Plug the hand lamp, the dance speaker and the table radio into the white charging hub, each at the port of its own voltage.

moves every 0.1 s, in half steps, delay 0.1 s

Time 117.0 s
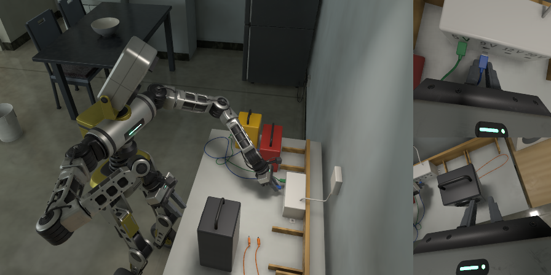C541 R475729416555582482468501405026e388705387 L575809505554583488478500402016e509736568

hold
L500500498
hold
L500500498
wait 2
L507500497
L511502496
L511502496
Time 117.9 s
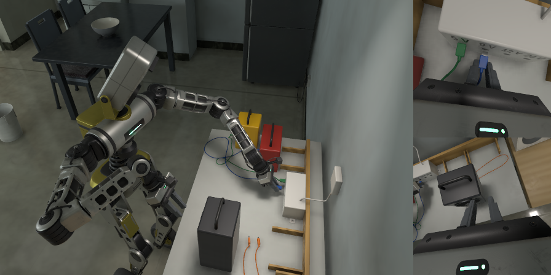C541 R475729416555582482468500405026e388705387 L576809504554583488478500402016e509736567

L508500500
L506500499
L508498500500498498500
L511498498
L513496498
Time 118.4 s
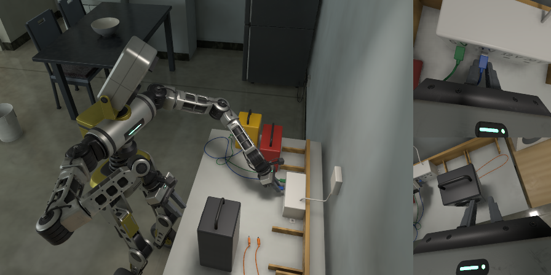C541 R475729416555582482468500405026e388705387 L577809504554583488478500402016e509736565

L515496497
L517496495
L519494496
L521494496
hold
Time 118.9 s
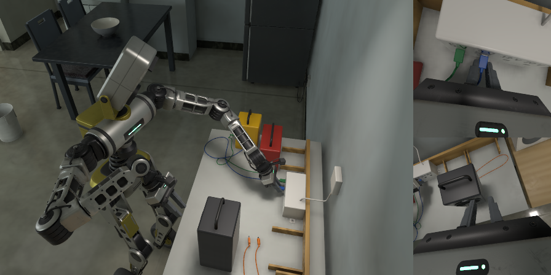C541 R475729416555582482468500405026e388705387 L579809504554584489479500402016e509736564

L515494497
hold
hold
L509496498
L502496500
hold
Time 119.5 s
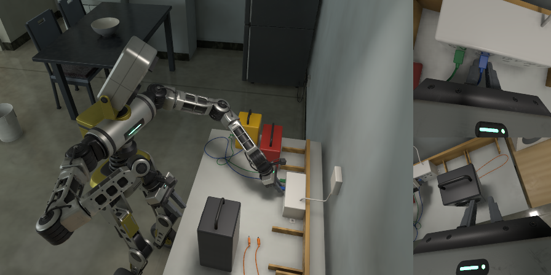C541 R475729416555582482468500405026e388705387 L579809504554583488479500402016e509736563

hold
hold
L500496500
L498496500
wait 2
L498496502500500500512
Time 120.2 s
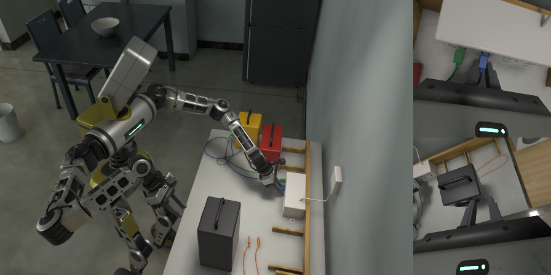C541 R475729415555582482468500405026e388705387 L579809504554583488478500402016e509736564

hold
L498498502
hold
hold
L498502500
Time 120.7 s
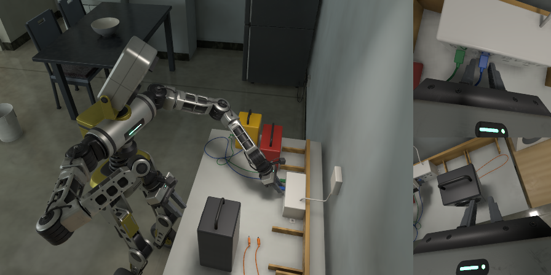C541 R475729416555582482468500405026e388705387 L579808504554583488479500402028e509736564

L496498499
L496492501
L493482503e503484513
L489472502
L485464503
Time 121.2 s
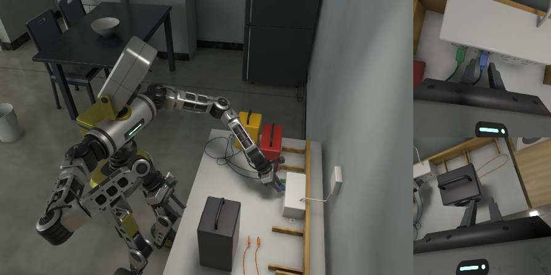C541 R475729416555582482468500405026e388705387 L577806504555583488478500402028e509735566

L483458505
L481452502500502500500
L480446498498504500500
L478440500498508502500
L475428501498510502500
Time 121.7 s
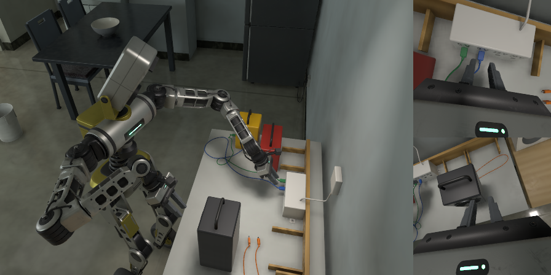C541 R475729415555582482468500405026e388705387 L572793505554583486476499403028e510729573

L473418505498510500500
L470412506498512500500
L470410508500512502500e492460539
L469408510500512502500e493456533
L469408512500512500500
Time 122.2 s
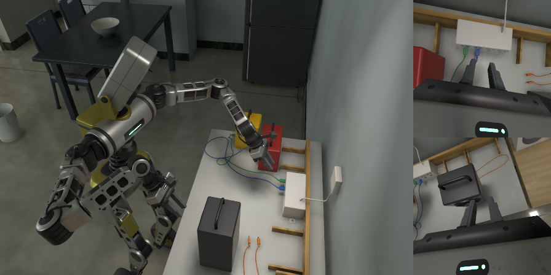C541 R475729416555582482468500405026e388705387 L564770506552583479466498406028e508720583

L469410514500514498500
L471412514500514498500
L472418515502512500500
L475426511502510500500
L478434508502510498500
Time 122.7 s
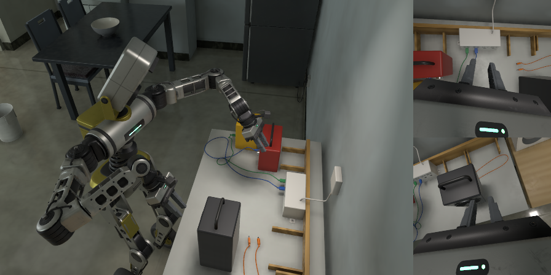C541 R475729416555582482468500405026e388706387 L556747510551582474455499410028e505711592

L483446505500508498500
L487456503500506500500
L492472500
L498488500
L500498500
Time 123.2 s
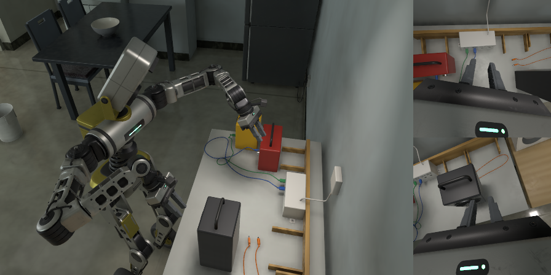C541 R475729416555582482468500405026e388706387 L552735511550582471450500413028e504708594

hold
hold
B500500502
B500500508
B500500516
B500500526
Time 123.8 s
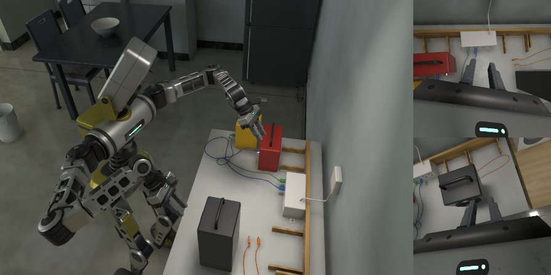C541 R477729417555582483469500405026e389706387 L552735513550582472452500412028e503707594

R502500500 B500500534
L500500502 B500500543
R502500502 B500500550
L500500502 B500500557
B500500563
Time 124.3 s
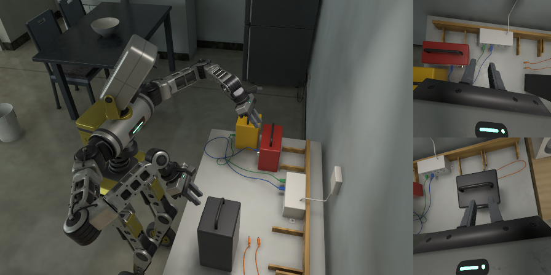C541 R491729430557582491484500401026e407706386 L551735537554582480466500406028e491707608

L500500502 B500500569
B500500573
B500500577
L500500500 B500500580
B500500582
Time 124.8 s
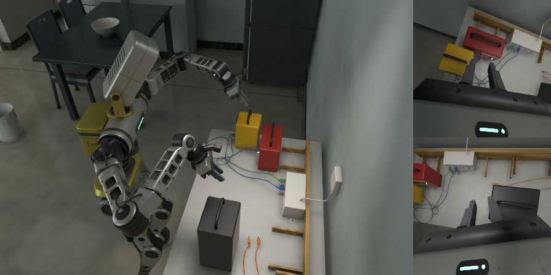C541 R509729454557582505508500400026e441706393 L541735572557582494489500401028e464708629

R500500502 B500500582
B500500582
R500500500 B500500581
B500500579
B500500576
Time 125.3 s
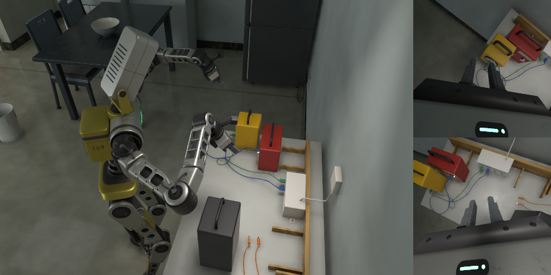C541 R523729494552582524541500409026e476705411 L514735616556582513523500403028e426708643

B500500572
B500500567
B500500561
B500500555
R500500498 B500500548
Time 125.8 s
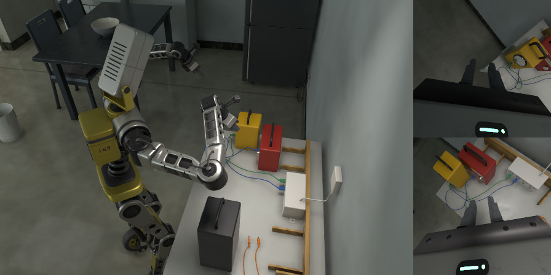C541 R525729525545582536563500422026e501706434 L485735642551582526547500412028e392708645

L502500498 B500500540
B500500532
B500500524
R500500498 B500500515
L502500498 B501500507
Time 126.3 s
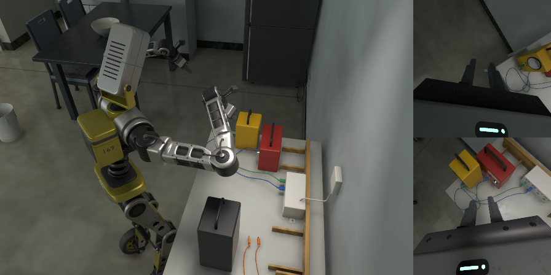C541 R523729540540582541572500430026e511706449 L470735651547582532557500418028e374708642

L502500498 B509500506
B523500512
R504502503 B539500521
L503506507 B550501527
B555502530
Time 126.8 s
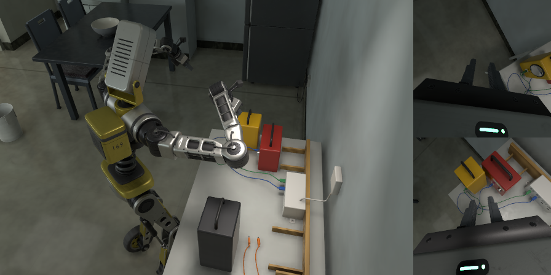C541 R528729550538582543575500434026e521706459 L471735658546582535561500421028e376707646

R500500502 B554502530
B547501526
B534500519
R499498496 L499496496 B517500510
B504500501
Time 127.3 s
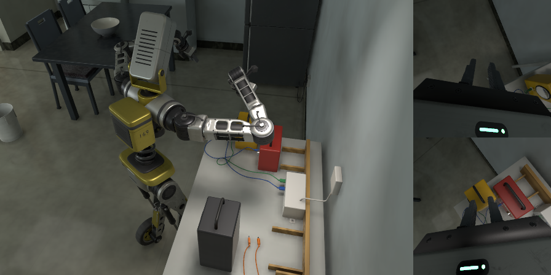C541 R546730580533582546581500441026e547706488 L477736682542582539568500427028e384708659

B498500491
B498500482
B500500474
L504502501 B501500466
R500500498 B501500459
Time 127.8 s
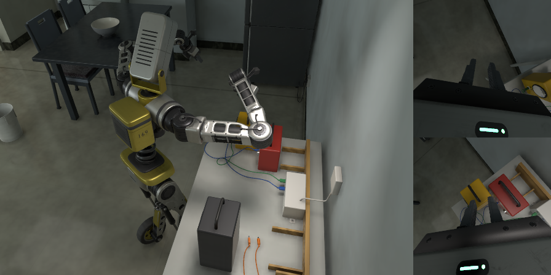C541 R548729573536582545578500437026e545706483 L485735679544582537564500423028e390708662

L502500498 B500500451
R500500498 B500500444
B500500438
B500500433
B500500428
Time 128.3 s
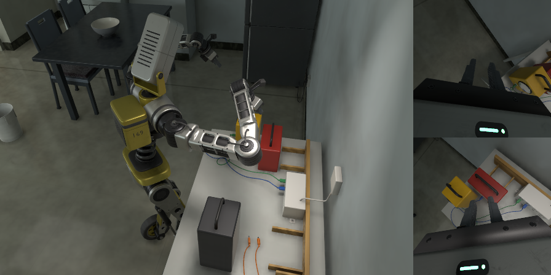C541 R553729548544582537563500423026e533706461 L513735664550582527547500412028e414708667

R500500498 L500500498500502500500 B500500424
B500500421
B500500418
B500500417
B500500417
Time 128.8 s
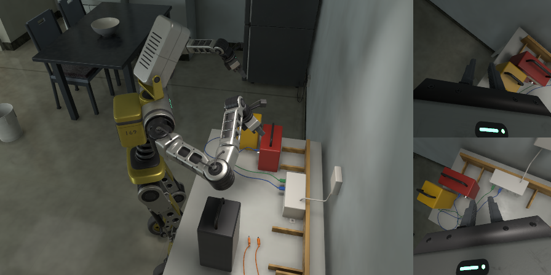C541 R550729511553582522538500407026e506706435 L546735634556582510519500402028e452708665

B500500418
B500500419
B500500421
B500500424
B500500429
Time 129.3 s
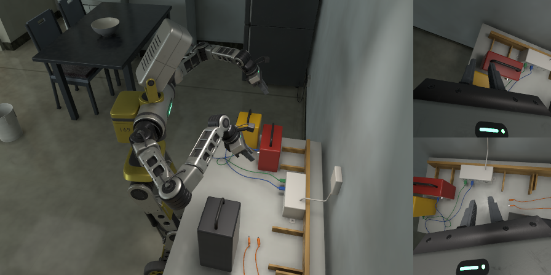C541 R537729476557582505508500400026e471706416 L570735594557582493488500401028e489708652

B500500434
B500500439
B500500445
B500500452
L500498502 B500500460
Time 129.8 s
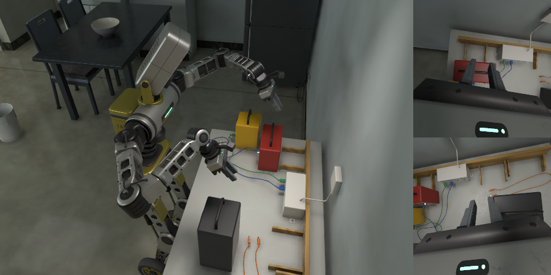C541 R519729452557582492485500401026e441706409 L579735560554582480466500406028e515708634

R502500502 B500500468
L500500502 B500500476
B500500484
R502500502 L501500504500498500500 B500500493
hold
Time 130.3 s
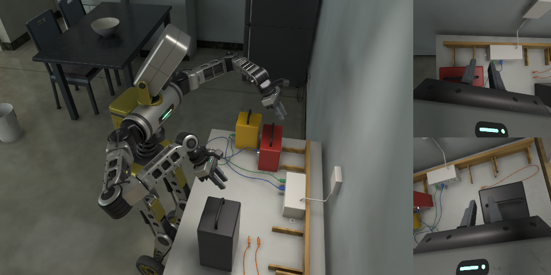C541 R511729444556582486476500403026e427706409 L580735545551582475457500410028e525708624

hold
hold
hold
L493504476500502500496
L484510450500504500500
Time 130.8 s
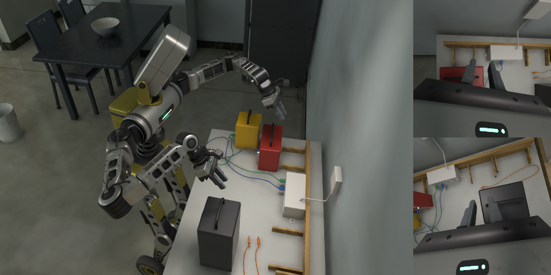C541 R511729444556582486476500403026e427706409 L580735546552582476458500409028e525707624

L476520430502512502500
L469528420503520505500
L464538417505526505500
L460546418503528505500
L459552420502528502500
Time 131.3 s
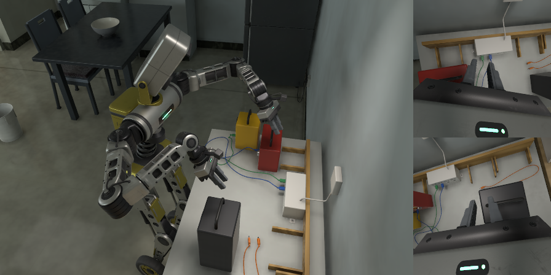C541 R511729444556582486476500403026e427706409 L572742526545584470444501417024e532709613

L461556423502528502500e518516453
L460558425502528502500e514518450
L460558425502528502500e513524448
L462560425502528502500e511526447
L462560425500528502500e508524449
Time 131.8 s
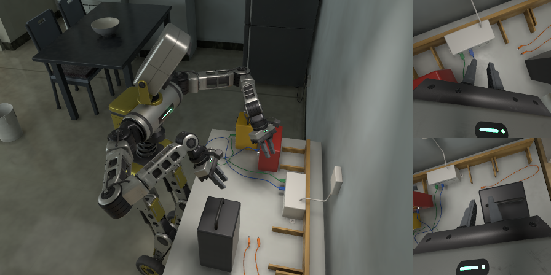C541 R511729445556582486476500403026e427705409 L563756507535586462426501433024e536714599

L464558425498528500500e505528444
L462558425498528500500
L462558425498528500500
L462558425498528500500
L462558425498528500500
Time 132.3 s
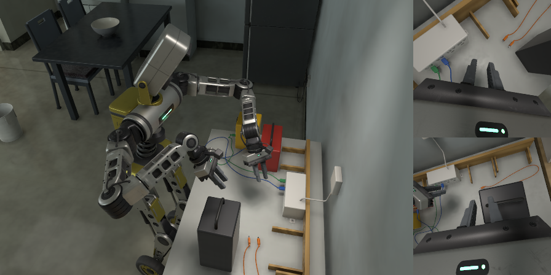C541 R511729445556582486476500403026e427705409 L552774484522586454410500457024e537722584

L462558425498528500500
L462558427496526497500
L462558429495526497500
L467560432495526497500
L472560439496524497500
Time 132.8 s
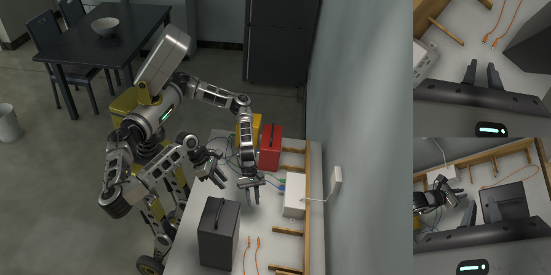C541 R511729444556582486476500403026e427706409 L541790464511584447402500481024e533732566

L478556449496520497500
L484550460496518499500
L490542471496514499500
L494532480496510497500
L498518489498506498500
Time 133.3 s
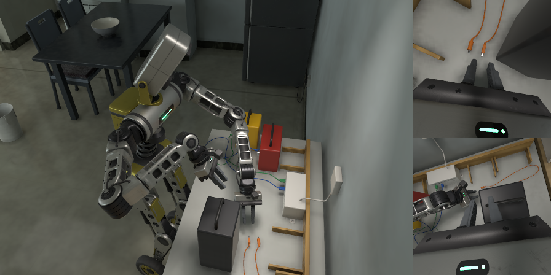C541 R511729444556582486476500403026e427706409 L536803453503583444400502498024e526740554

hold
hold
L500500500
L500504498
L500518488500502500500
L502534478500506500500
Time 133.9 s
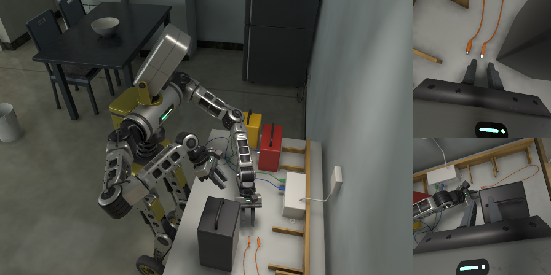C541 R511729445556582486476500403026e427706409 L536806452502582443400503500024e525741552

L502540472500506500500
L502538472500504500500
L500532478
L499524484
L500514492
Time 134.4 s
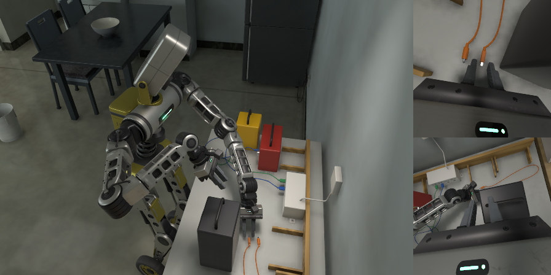C541 R511729444556582486476500403026e427706409 L537815445500582443400502504024e515746541

hold
hold
hold
hold
L500498498500500500476
hold
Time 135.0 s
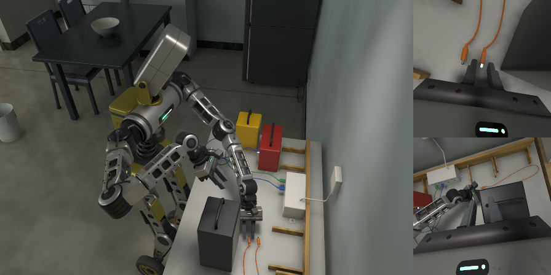C541 R511729444556582486476500403026e427706409 L537816444500582443400502504021e513746539

L500500500
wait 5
L500500502
hold
hold
hold
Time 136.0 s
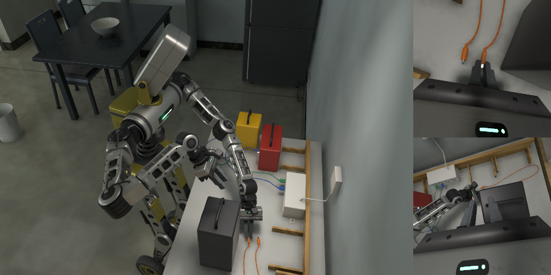C541 R511729444556582486476500403026e427706409 L537816445500582443400502504008e513746539

R500500500500500500506 L500492500
L500484500
L500470500
R502500502 L504462503
R511500517501492504500 L519470516495508495500
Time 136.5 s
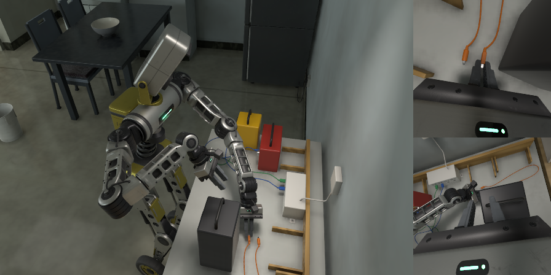C541 R511729445556582486476500403032e427706409 L537812444500582443400502504008e516745541

R522502533504484509500 L537482530490516488500
R525504546506480511500 L540462535488520481500
R522506551508478512500 L528436534486522477500
R517510555508476512500 L501438545485524474500
R515514556508474512500 L476456556483524474500
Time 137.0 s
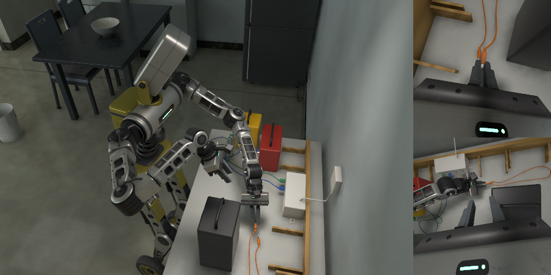C541 R516730455550587499491504400032e436705411 L544800453503576435404519518008e526741554

R513522554508474510500 L471464559481524476500
R512528549508476510500 L476460556481524476500
R514534544510476510500 L481458551481522476500
R514538542510476510500 L486458548479522475500
R517540538511476508500 L490460547479520475500
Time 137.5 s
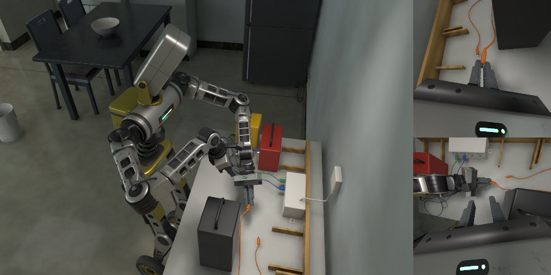C541 R520737467540591515512511401032e445708414 L538790467505564423415543531008e533739579

R517540536511476508500 L493460545476520477500
R522540533513476509500 L494460542476520477500
R522540531513476509500 L494462542477518475500
R520542531513476509500 L494464542477518475500
R516542530513476507500 L494466542475516474500
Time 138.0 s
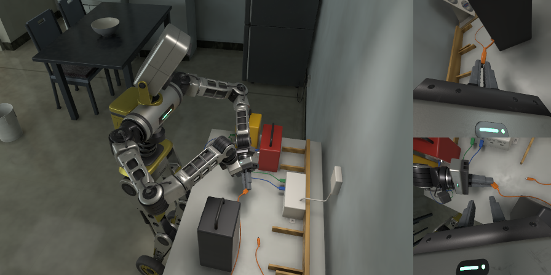C541 R525749478525591534534524409032e453715418 L536778480502543410437570532008e532736598

R513540527513480505500 L494466542475516474500
R507536524511482504500 L491470543474516476500
R504530519509486504500 L494470540474514478500
R503524517507488504500 L493476535477512481500e489492534
R502514511e507504506 L496486522488506487500
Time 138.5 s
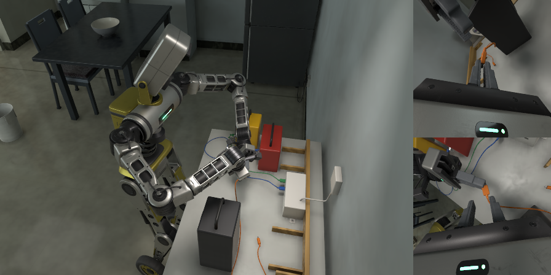C541 R528758484514587547548535419032e459722422 L535769491497521402458589520008e530730610

Re502496500
hold
hold
hold
hold
R501514506
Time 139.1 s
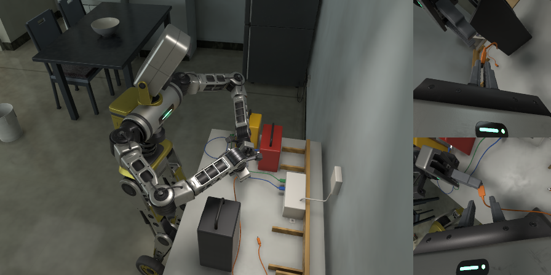C541 R528759485513587548549536421032e460722423 L534768493496518402462591518008e529730613

R503530515
R504538521
R504534519
R505528517
R503524513
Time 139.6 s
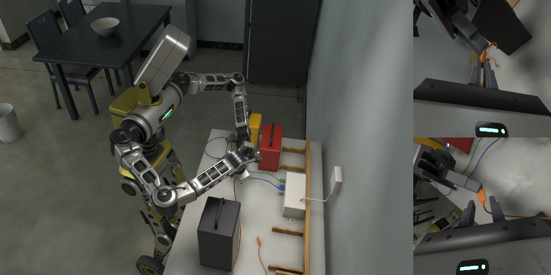C541 R529767489512587548549536421032e461726424 L534768493496518402462591518008e529730613

R503514507
hold
hold
R500500500500500500468
hold
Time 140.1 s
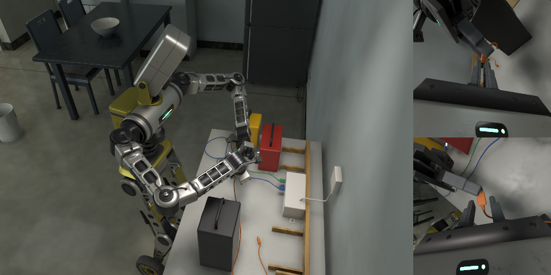C541 R529770491513587548549536421029e462727426 L534768493496518402462591518008e529730613

hold
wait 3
L500500500500500500518
hold
hold
hold
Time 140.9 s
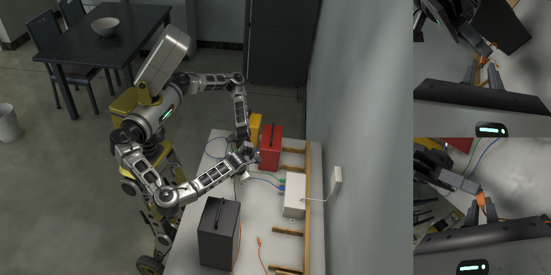C541 R529770491512587548549536421016e462727426 L534768493496518402462591518026e529730613

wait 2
L500498502
L500498510
L502496521
L502494531
L502494541
L502490549
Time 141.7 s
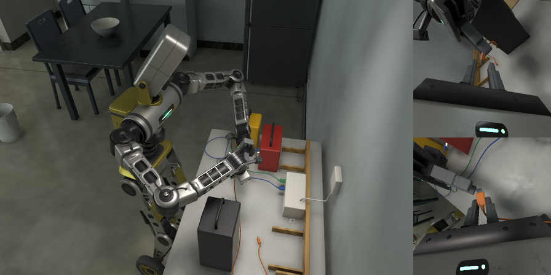C541 R529770491512587548549536421016e462727426 L534767498496518402462591518026e528728616

R506502501498502500500 L506488550503496507500
R515508505494506501500 L510486541511488518500
R525514509489510502500 L514486531517482526500
R529516510489512502500 L515486528517480526500
R531518510487514502500 L512484529517480526500
